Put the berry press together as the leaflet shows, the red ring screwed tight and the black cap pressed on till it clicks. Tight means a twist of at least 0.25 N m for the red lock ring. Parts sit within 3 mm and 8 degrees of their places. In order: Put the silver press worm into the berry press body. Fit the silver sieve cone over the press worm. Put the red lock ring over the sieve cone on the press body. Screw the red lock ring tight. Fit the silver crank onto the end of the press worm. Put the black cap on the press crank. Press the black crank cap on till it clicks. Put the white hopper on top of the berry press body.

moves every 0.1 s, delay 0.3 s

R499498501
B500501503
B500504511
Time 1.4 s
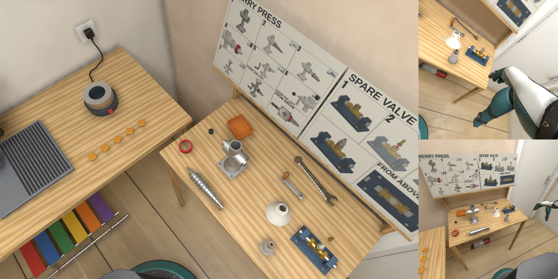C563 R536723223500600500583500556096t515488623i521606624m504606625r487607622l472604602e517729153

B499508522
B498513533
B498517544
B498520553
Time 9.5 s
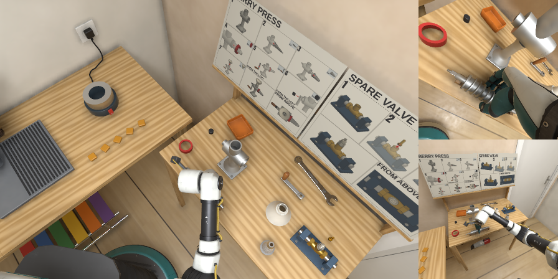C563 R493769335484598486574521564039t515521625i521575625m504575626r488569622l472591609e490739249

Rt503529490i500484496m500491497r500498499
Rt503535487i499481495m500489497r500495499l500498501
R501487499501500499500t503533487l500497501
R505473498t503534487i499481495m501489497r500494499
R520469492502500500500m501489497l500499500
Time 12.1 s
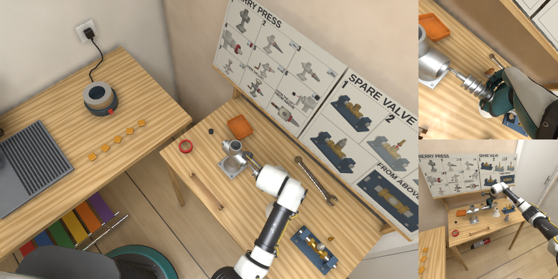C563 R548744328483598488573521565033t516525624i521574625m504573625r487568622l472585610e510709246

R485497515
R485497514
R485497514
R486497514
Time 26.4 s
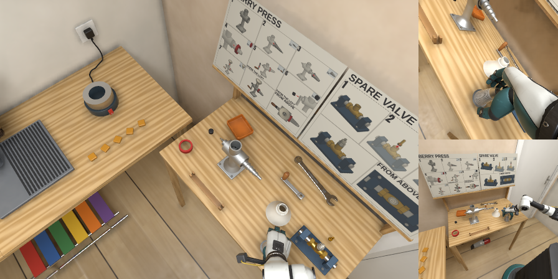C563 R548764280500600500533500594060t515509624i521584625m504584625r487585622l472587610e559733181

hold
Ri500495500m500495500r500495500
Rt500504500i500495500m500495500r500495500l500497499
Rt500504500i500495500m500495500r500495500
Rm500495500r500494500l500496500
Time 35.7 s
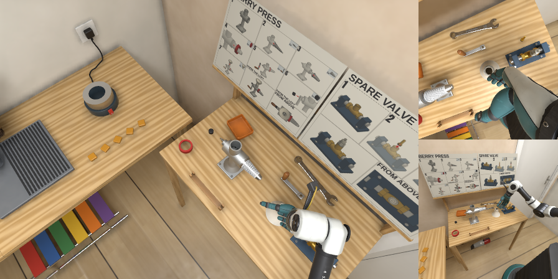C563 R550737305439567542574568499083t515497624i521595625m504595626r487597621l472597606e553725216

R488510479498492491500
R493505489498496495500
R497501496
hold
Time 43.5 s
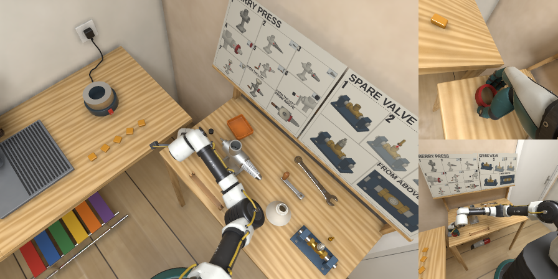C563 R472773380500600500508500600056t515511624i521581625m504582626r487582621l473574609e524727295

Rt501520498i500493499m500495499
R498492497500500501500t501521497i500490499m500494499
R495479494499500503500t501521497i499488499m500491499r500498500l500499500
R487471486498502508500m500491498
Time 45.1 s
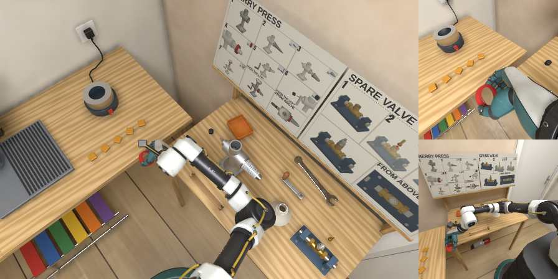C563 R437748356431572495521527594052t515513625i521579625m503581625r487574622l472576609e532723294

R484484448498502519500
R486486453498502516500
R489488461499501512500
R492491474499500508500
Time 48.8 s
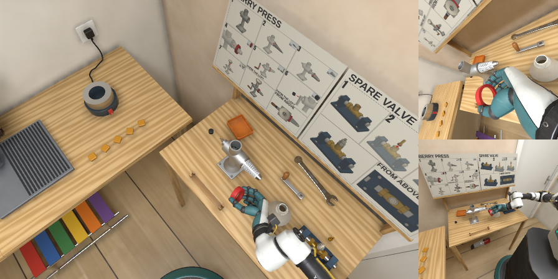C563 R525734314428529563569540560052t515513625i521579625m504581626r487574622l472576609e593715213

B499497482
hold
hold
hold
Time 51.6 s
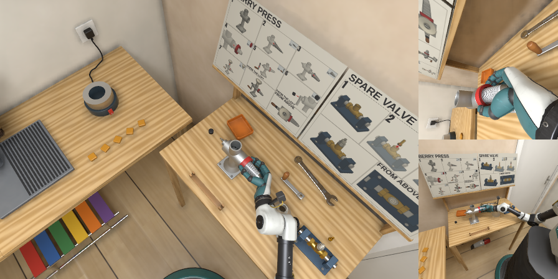C563 R532744347434501575569542559052t516513624i521579625m504581626r487574621l472576609e550756220

R499498501472500533500
R500499501464500541500t500520497r500498500
R499499500464499541500
R499500500464499542500
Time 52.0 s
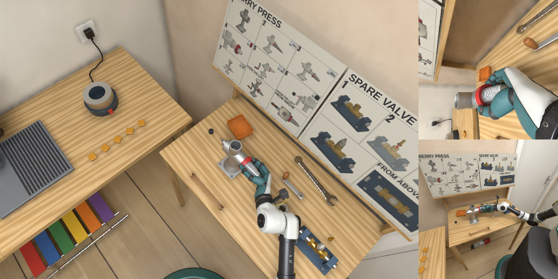C563 R532744347434501575561559553052t516514624i522579626m504581626r487574621l472576609e551755221

R499500500464500542500
R498500499464500542500
R498500499464499542500
R498499499464499542500
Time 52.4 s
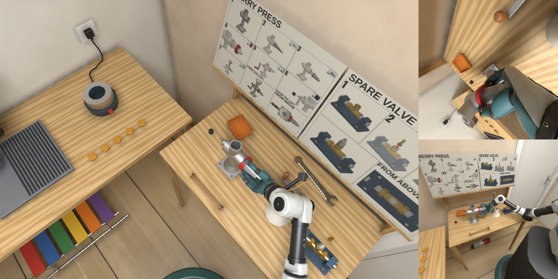C563 R533745347434500575511599511052t515513624i522579626m504581626r487574622l472576609e557748233

R497499499466499539500t501515498i499492499m500494499
R497498499477500526500t500505500i500497500m500498500r500499500
R498498499492500510500t500499500i500501500m500501500r500501500l500501500
R499497500511500488500t500497500i500503500m500503500r500504500l500504500
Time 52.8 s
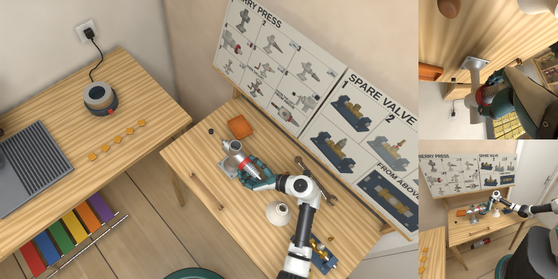C563 R532745347434499575455581461052t515513624i522579626m504581626r487574622l472576609e557741245

R499497500527500470500t500495500i500505500m500505500r500506500l500506500
R500496499534500460500t499492500i500508500m500508500r500513500l501511500
R500497499535500459500t500495500i499505500m500505499
R500496499536500459500t500498500m500501499
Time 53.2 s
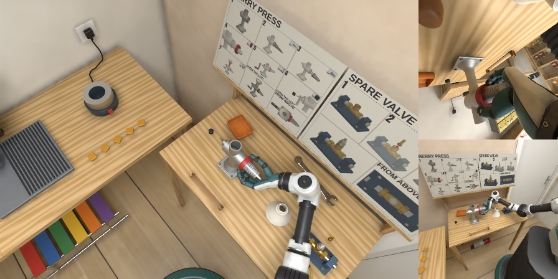C563 R532745348434499575453579460057t515511625i522583626m504584626r487576622l472578609e557740248

R499497499536500459500t500501500i499500500l500501500
R499496499536500459500i500499500l499502500
R498496499536500459500
R498496498535501459500l500501500
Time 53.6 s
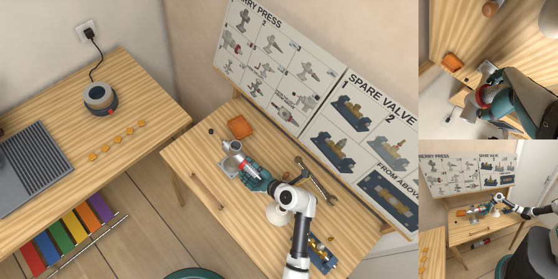C563 R532744348433500575508599508068t515505625i521588626m504589625r487588622l473588609e557746237

R497497497533501462500t500505500i500495500m500494500r500494500l500494500
R497498498523500474500t500511500i500489500m500488500r500488500l500489500
R499499499509500491500t500511500i500489500m500488500l500490500
R499499501490501513500t500499500i500502500m500501500r500498500l500499500
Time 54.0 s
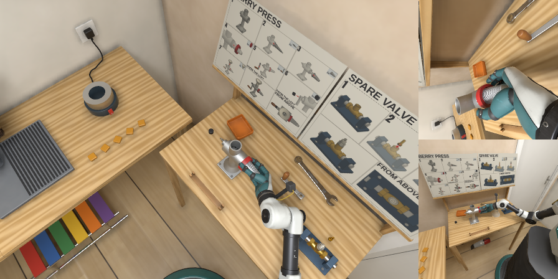C563 R532743347434502575559562551067t515506625i521587626m504588625r487588622l472590609e554753225

R499499501474501531500t500504499i500501499m500501499
R499500500466500540500t501513498i499497499m500499499
R500501500463500542500t501516498i500493499m500495499
R500501500463499542500t501513499
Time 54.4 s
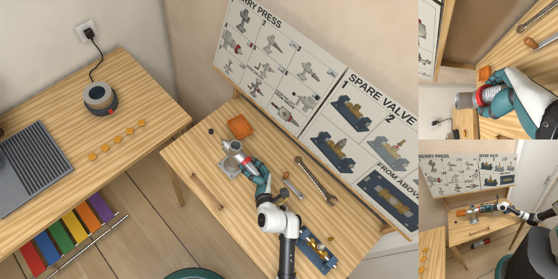C563 R532743347434501575561559553056t515512625i521582626m504583626r487578622l472581609e551755222

R500502499463499541500t501517498i499488499m500490499r500495500l500495500
R499502499464499541500i499488499
R498501498464500541500t500518497
R498500498465500541500t500519497m500493499
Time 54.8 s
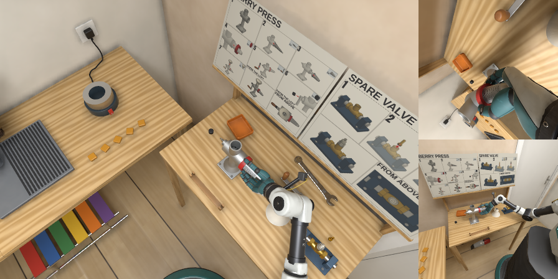C563 R532744348434499575511599510053t515515624i522582625m504583625r487580622l472582609e557748233

R498499498466499539500t500515498i500493499m500495499
R498498498478499525500t500505500i500497500m500498500
R498498498492500509500t500499500i500501500m500501500r500501500l500502500
R499497498511500487500t500497500i500503500m500503500r500504500l500504500
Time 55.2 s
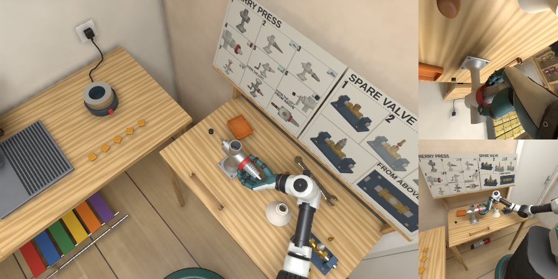C563 R532745348434499575454580461052t515514624i521580625m504582625r487575622l472577609e557741245

R499497499527500469500t500495500i499505500m500505500r500506500l500505500
R499496500535500460500t499493500i499507500m500506500r500512500l501508500
R500496500536500458500i500504500m500503500
R500496500536500458500t500497500
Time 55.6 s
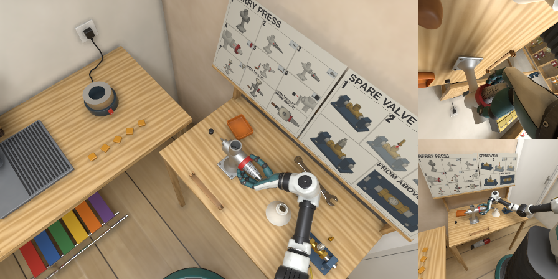C563 R532745347434499575453578459058t516511625i522583625m504584625r487578622l472580610e557740248

R499496499536500459500l500502500
R498496499536500459500t500501500l499502500
R498496498536500459500l499502499
R498497498535500459500
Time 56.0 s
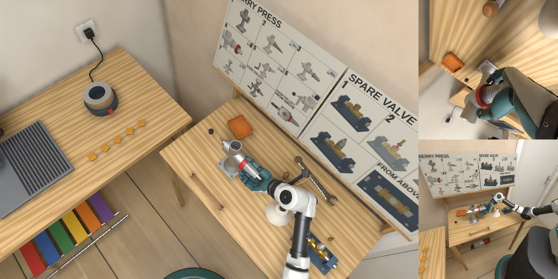C563 R532744348434500575508599507068t515505625i521588625m504588626r487588622l473587610e557746237

R498497498534501462500t500505500i500494500m500494500r500495500l500497500
R498498498523501474500t500511500i500488500m500488500r500489500l500492499
Rt500511500i500489500m500488500r500488500
R499499501490500513500t500503500i499500500m500499500r500494500
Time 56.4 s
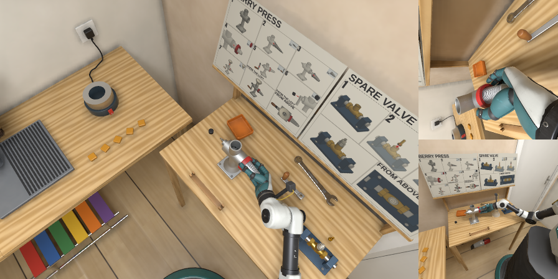C563 R532743347433502574559562552067t515506625i521588625m504588626r487588622l473586610e554753225

R499499501474500532500t500502500i499498500m501499499
R499500501465500540500t501510499i499495500m501497499
R499501500463500541500t501517498i500490499m500494499
R499501500463500542500m500494499
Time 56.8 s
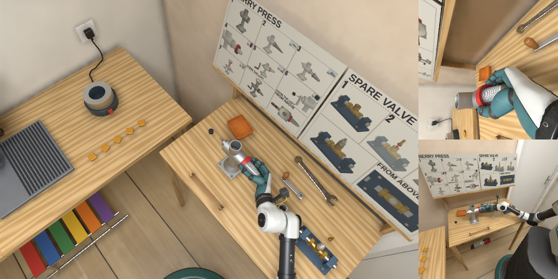C563 R532744347434501575561559553055t515512625i521581625m504582626r487577622l473579609e551755222

R499501499464500541500t501518497i500488498m500491498r500497500l500497500
R498500499464499541500r500496500l500496500
R498500499464499541500t501519497
R498500498465500541500i499489499m500492499r501497499
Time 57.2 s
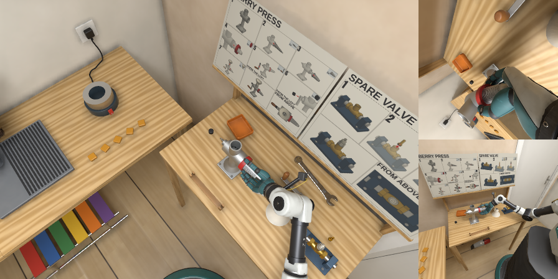C563 R533744348434500575511599510052t516514625i522580625m504582625r487577622l473579609e557748233

R497499498467500539500t500514498i499492499m500494499
R498498498477500526500t500505500i500497500m500498500r500499500
R498497499492500510500t500499500i500501500m500501500r499502500l500502500
R499497499511500487500t500497500i500503500m500503500r499504500l500504500
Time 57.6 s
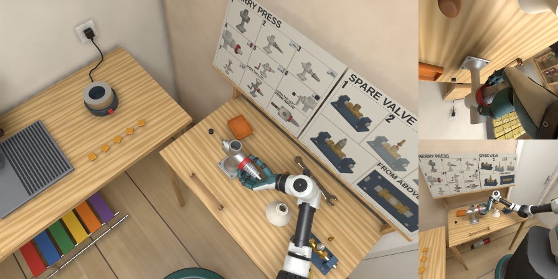C563 R532745348434499575455581462052t516514625i522580625m504581625r487574622l473575609e557741245

R499497500527500469500t500495500i500505500m500505500r500506500l500506500
R500496500535500460500t499493500i500507500m500507500r500513500l501511500
R500496499536500459500t499495500i499505500m500504500r501510500l501508501
R500496499535500458500i499502500m500501500
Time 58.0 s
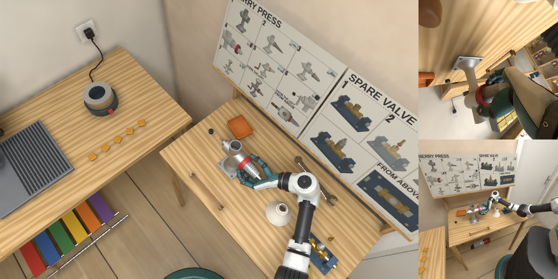C563 R532745348434499575453578460057t517511625i522583625m504584625r487577622l473578609e557740248

R499497499535500458500t499500500m500499500l500501500
R498496499535500459500l499502499
R498496498536500460500
R498496498536500460500
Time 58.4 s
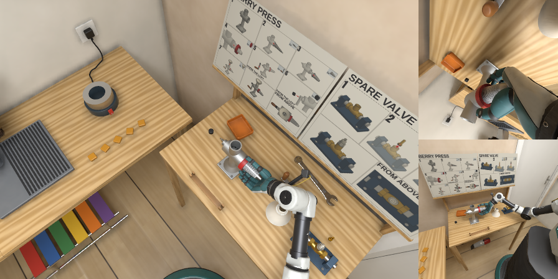C563 R532744348434500575509599508068t516506625i521588625m504589625r488588622l473588610e557746237

R498498498533500462500t500505500i500494500m500494500r500494500l499499499
R498499498523501473500t500511500i500488500m500488500r500488500l499492499
R498499499511501487500t500511500i500489500m500489500
R498498500504501497500t500503500i500499500m500500499r500495500l500495498
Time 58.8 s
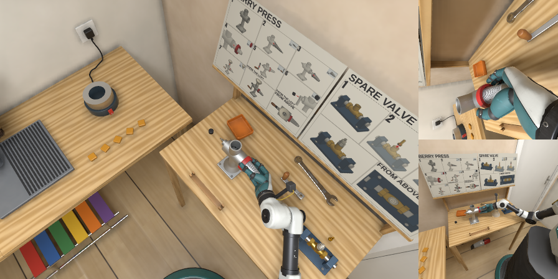C563 R532743347433501575559563552067t515506625i521588625m504588625r488588622l473586610e554753225

Rt500504500i500498500m500499499l500500499
Rt501512498i500494499m500497499
Rt501517497i500490499m500494499
Rm500493499
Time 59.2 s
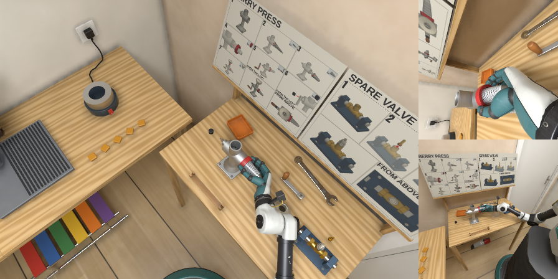C563 R532743347434501575569542559055t515512625i521581626m504582625r488577622l473578609e550756220

Rt501518498i499487499m501490499r500496500l500497500
hold
R500498498r500497499
Rt501519497r500497499
hold
Ri500489498r500499500
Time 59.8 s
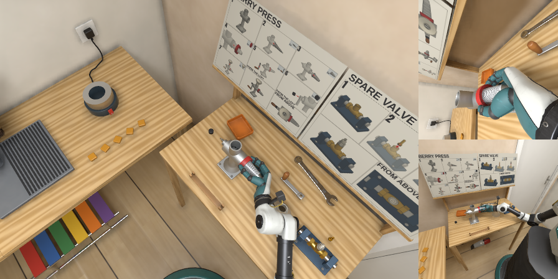C563 R532743347435501576569542559052t515514625i521579626m504581626r488575622l473576609e550756220

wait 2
R499499499486499516500
R499500499472499532500
R500500499465500540500
R500500499464500541500
